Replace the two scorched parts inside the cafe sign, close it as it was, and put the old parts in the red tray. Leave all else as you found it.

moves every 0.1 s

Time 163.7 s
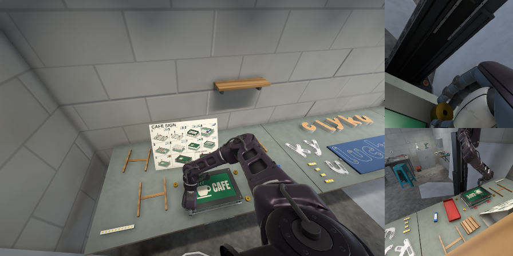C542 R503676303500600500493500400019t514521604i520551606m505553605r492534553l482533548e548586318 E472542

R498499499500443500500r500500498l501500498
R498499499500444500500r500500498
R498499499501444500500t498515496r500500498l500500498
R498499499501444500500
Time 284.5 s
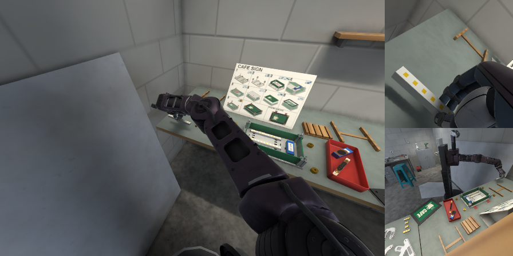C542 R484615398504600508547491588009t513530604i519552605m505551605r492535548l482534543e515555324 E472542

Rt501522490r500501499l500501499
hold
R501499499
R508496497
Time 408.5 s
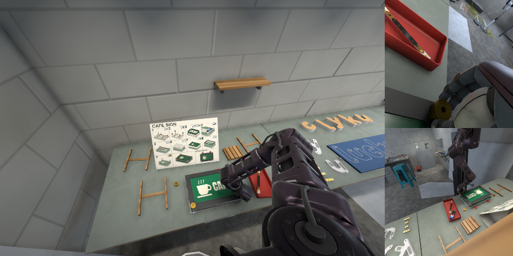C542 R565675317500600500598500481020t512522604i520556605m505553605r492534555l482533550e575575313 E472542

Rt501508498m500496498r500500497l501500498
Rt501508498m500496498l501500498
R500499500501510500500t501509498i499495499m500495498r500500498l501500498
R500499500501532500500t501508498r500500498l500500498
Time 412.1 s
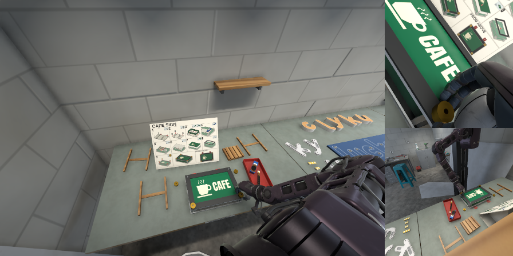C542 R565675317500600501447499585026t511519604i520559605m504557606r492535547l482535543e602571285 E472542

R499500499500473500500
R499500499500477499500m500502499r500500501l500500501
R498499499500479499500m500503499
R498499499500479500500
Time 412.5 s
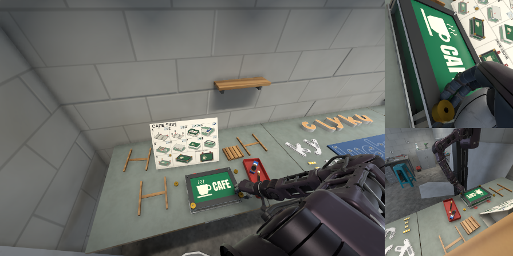C542 R565675317500600500419500558027t511519604i520559605m504559605r492535548l481535544e602570286 E472542

R498499499500477501500t501500500m500501500r500500502l501499502
R498499499500473500500r500498503l500499502
R498499499500466500500m501500500r500499505l501498504
R498500498499458500500
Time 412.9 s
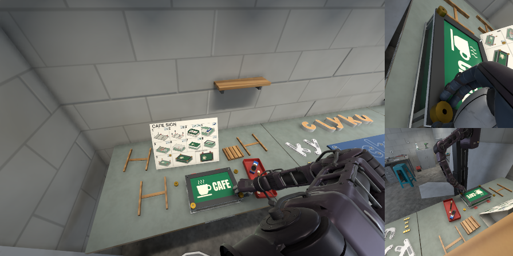C542 R565675317499600501402499518027t512519604i520559605m505559605r492534552l482534547e599571290 E472542

R499500498499452499500r500500503l500500502e484509519
R500500499499445499500l500500501
R499500499500441499500r500500502l500500501
R499500499500439499500l501499502
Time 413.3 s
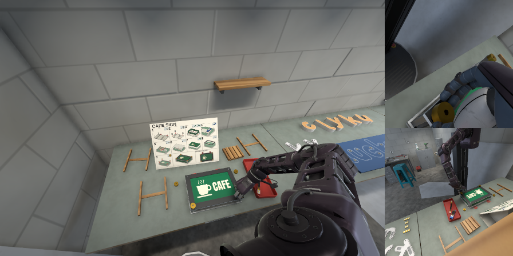C542 R565675317500600500419500442027t512519604i520559605m505559605r492534555l482533549e592575298 E472542

R499499499500438500500l500500501e473509524
R498499500500438500500l500500501
R498499500500439500500
R498500499499439500500
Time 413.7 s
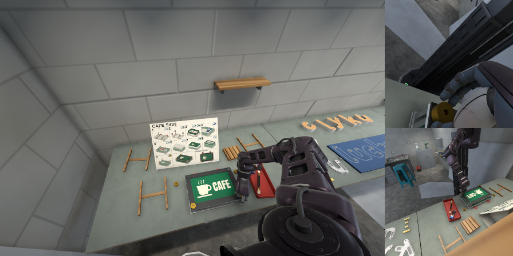C542 R566675317500600500493500400027t512519604i520559605m505559605r492534555l482533550e582577306 E472542

R497500498499438500500
R497500498500438500500
R497500498500438501500t501504500i500495500m500496500
R498500498499439500500e491496507
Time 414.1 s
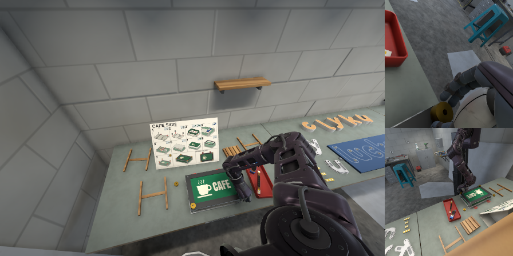C542 R566675317500600500574500433025t512520604i520557605m505558605r492534555l482533550e577577310 E472542

R498500499500447500500t500499500i500495500
R498500499500465500500t500498500i500495500m500496500
R498500498500483500500i500499500m500496500
R499500499500494500500m500496500
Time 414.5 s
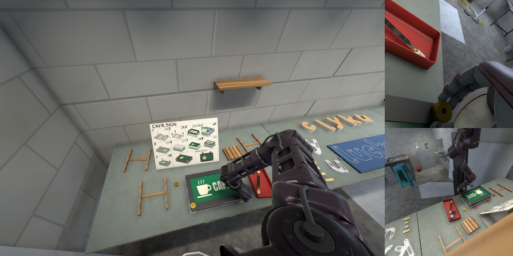C542 R565675317500600500596500471023t513519604i521555606m505554605r492534555l482533550e575576312 E472542

Rt500503500i499496499m500500499
Rt500508499i499494499m500499499r500500499l501500499
Rt501512498i499492498m500497498r500500497l501500498
R498499499500509500500m500495499
R499499499500531500500t501511497i499490497m500494498l500500498
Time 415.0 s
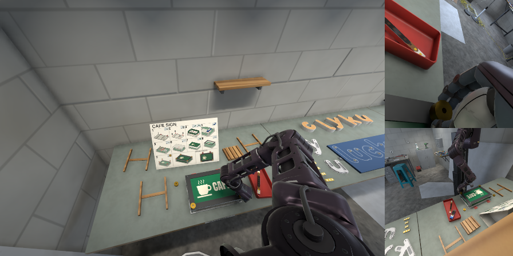C542 R565675317500600500595500467020t512522604i521554606m505554605r492534553l482533548e575576312 E472542

R499500499500551500500i498490497r500500498l500500498
R499500499500560500500t502509498i498491498r500500498
R499499500500560500500t503511498r500500498l501500498
R499499500500560500500r500500498
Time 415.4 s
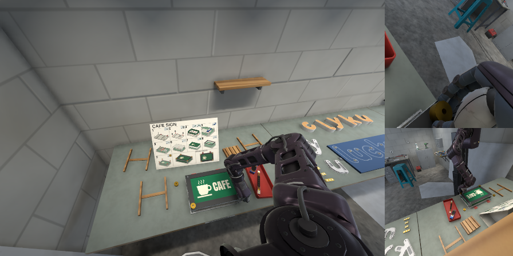C542 R565675317500600500542500409019t511521604i520553606m506553604r492534551l482533546e577578310 E472542

R499500499500559500500r500500498l500500498e513500490
R500500499500559500500r500500498
R500499499500560500500
R500500499501560500500
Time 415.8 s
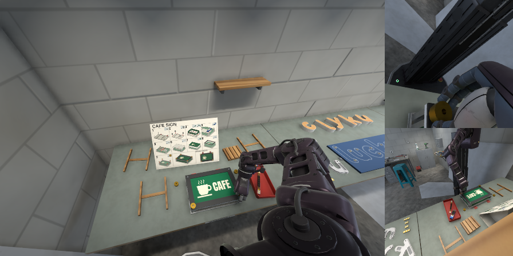C542 R565675317500600500457500410019t511521604i520553606m506552604r492533549l482533544e584577304 E472542

R500500499501560500500t504512497m499496499r500501499l500501499
R500499498500560500500
R500499498500560501500
R500499498500558501500
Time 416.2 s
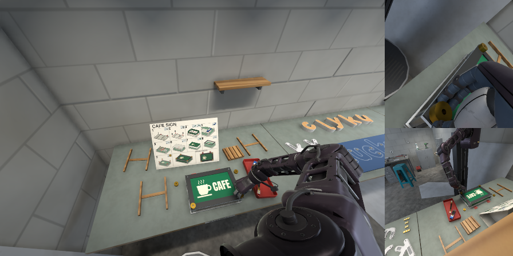C542 R565675317500600500406500465019t512521604i520553606m505552605r492534548l482534544e594574296 E472542

R500499498500553500500t505512497r499501499l500501499
R500499497500545500500
R500500497500537500500
R499500497500529500500
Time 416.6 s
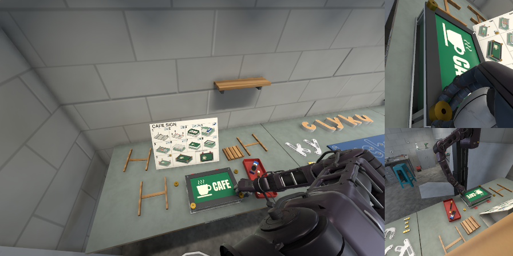C542 R565675318499600500409499542019t513521604i520553606m505553605r491535547l482535543e600570289 E472542

R499499496500523499500
R499499496500520499500
R498500496500520500500
R498499496500521500500t503511497i498490496r500501500
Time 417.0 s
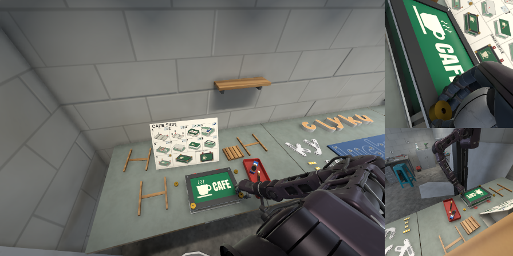C542 R565675318499600500427500569019t513522604i520554606m505553605r491535547l482535543e602571285 E472542

R498499496500524500500
R498500497500529500500
R497499497500541500500
R498499496500547499500t502508498i499493498m500497498
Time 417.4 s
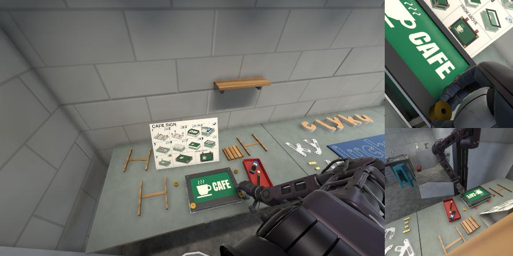C542 R565675318499600501457499590019t513521604i520553606m505552605r491536547l482535543e602572284 E472542

R498500496499535499500t501503500i500499500m500499500
R498500496499514499500t500499500i500502500m500502500
R497499498500481500500t500496500i500503500m500503500
R497499498501456500500i500503500m500503500
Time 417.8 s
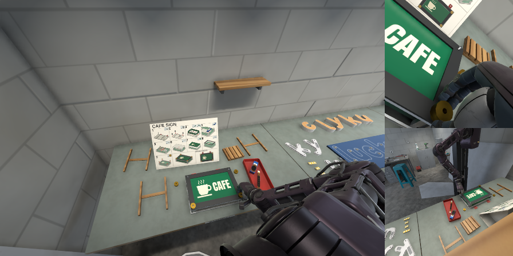C542 R565675317499600500493500600022t512521604i520556606m505555605r491536547l482535543e602574284 E472542

R499499498500454500500
R499500498499463499500t500501500i500503500m500503500r500499502l500499502
R498500499500471499500
R498500499500476500500r500499504l501498502e499499503
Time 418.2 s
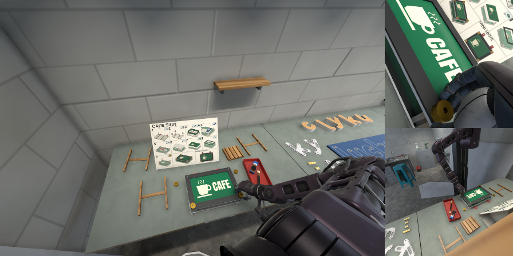C542 R565675317500600500434500575028t513519604i520559606m505558605r491535549l481534544e602571284 E472542

R498499499500479500500r500499504l501498503
R498499499500480500500r500499504
R498499498500478500500i500499499m501500500r500499504l500500504
R497499499500474500500r500500502
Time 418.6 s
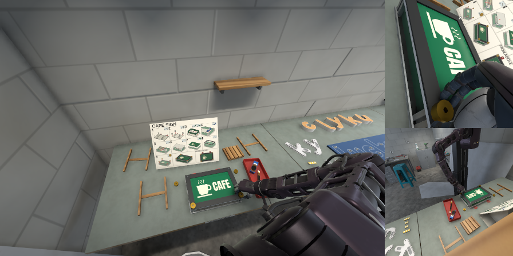C542 R565675317500600501414499552027t513519604i520559606m505559605r491534553l482532547e601570287 E472542

R497499499499470500500r500500502
R498500498499463500500l500500501
R499500498499455500500e486507517
R499500498500447499500
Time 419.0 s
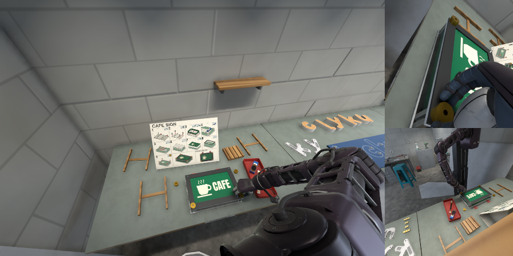C542 R565675317499600500400499501027t513519604i520559605m506559605r491534555l482533549e597572293 E472542

R499500499500442499500
R499500499500440499500e476513522
R499500500500440500500
R498499500499439500500
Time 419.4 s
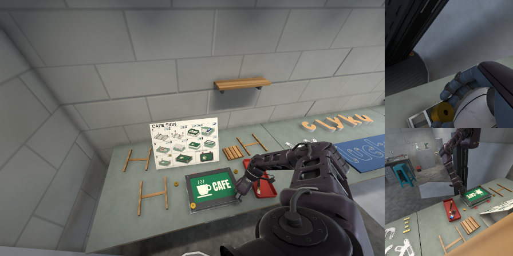C542 R565675317500600501434500425027t513519604i520559605m506559605r491534555l482533549e588576301 E472542

R498499499499439500500l501500501e475505520
R498500499500438500500
R498500499500439500500
R497500498500439500500
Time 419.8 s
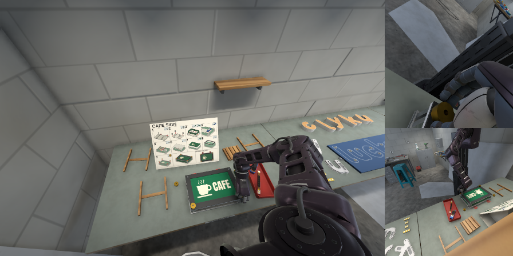C542 R566675317500600500505500400027t513519604i520559605m506559605r491534555l482533550e579577308 E472542

R497500498499438500500t500503500i500498500m500497500
R497500498499439500500t500504500i500496500m500495500e490495508
R498500499499440500500t500499500
R498500498500456500500t500499500i500496500m500495500
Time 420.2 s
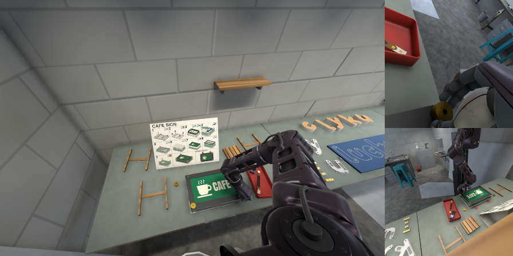C542 R566675317500600500587500450023t513520605i520556605m506555605r491534555l482533550e575576312 E472542

R498500498500475500500i500496500m500501500
R498500499500489501500t500503500i499500500m500499500
Rt500508499i499498500m500498499r500500499l500500499
Rt500509498i499497499m499496498r500500497l500500498
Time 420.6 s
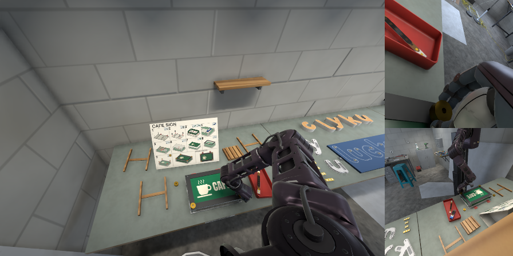C542 R565675317500600500596500472021t513521604i520556605m506555605r492534555l482533550e575576312 E472542

R499499499
R499499499500502500500t501508498i499494498m500495498l501500498
R500499499500520499500m500495499r500500498l501500498
R500500499500543499500r500500498
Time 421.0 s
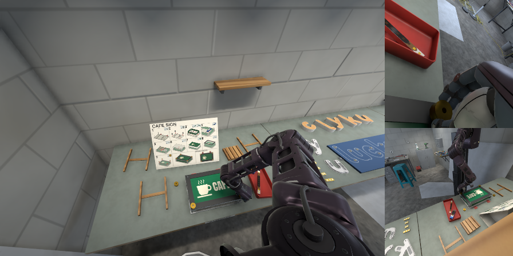C542 R565675317500600500595500468020t513522604i520555605m505554605r492534553l483533548e575576312 E472542

R499500499500557500500t501509498i499495499r500500498l500500498
R499499499500560500500t501511498i499495499r500500498l500500498
R500499499500559500500t501512497m500495498r500500498
R499500499500559500500i499494498m500494498r500500498l500501498e512501490
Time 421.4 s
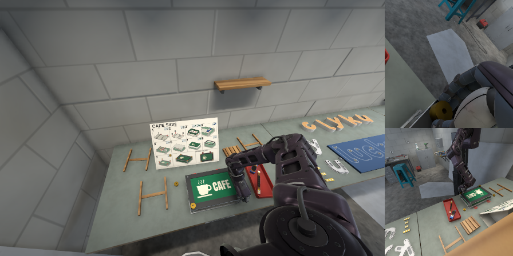C542 R565675317501600500543500410020t512522604i520554605m505553605r492534550l482533545e578578309 E472542

R499500498500560500500t502512497r500501498
R499500498501560500500
R500499498501561500500
R500499498500560501500
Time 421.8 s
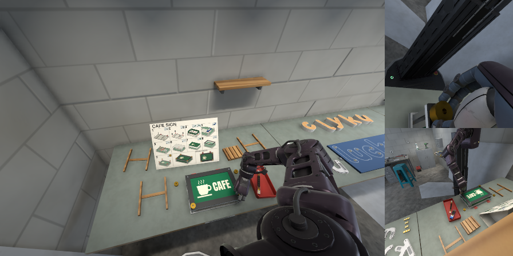C542 R565675317501600500448500415019t512522604i520554605m505553605r492534548l482534544e586577303 E472542

R500500498500560501500
R499500498500560500500
R499499498500559500500
R499499498500556501500t504513497i499495499r500501499l500501499
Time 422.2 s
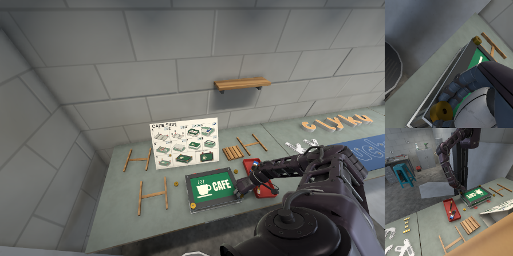C542 R565675317500600500401500485019t511522604i520554605m505553605r492534548l482534544e595573294 E472542

R499499498500549500500
R499500498500541500500
R499500497500533500500
R498500497500526500500
